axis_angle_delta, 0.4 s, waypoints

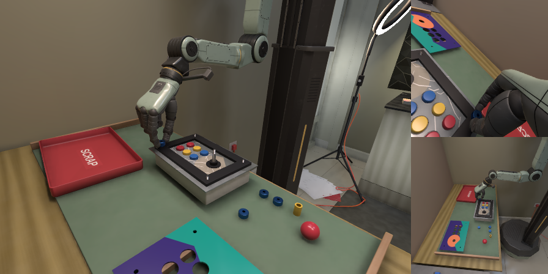R 480 270 894, 0 -1 -100, 77 64 0, 6, tips 19 39 149, 21 74 150, 8 54 75, -14 51 67. Base. Camera 526 861 1166, -26 -87 -41, -96 27 3

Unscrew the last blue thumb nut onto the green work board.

position: 0.0 0.0 0.0; rotation: 0.01 0.01 1.00 26.4; gripper: 0.0; thumb: 0.1 1.3 -0.4; index: 0.2 -1.4 -0.5; middle: 0.0 0.0 0.0; ring: 0.0 0.0 0.0
base: 0.0 0.0 0.0
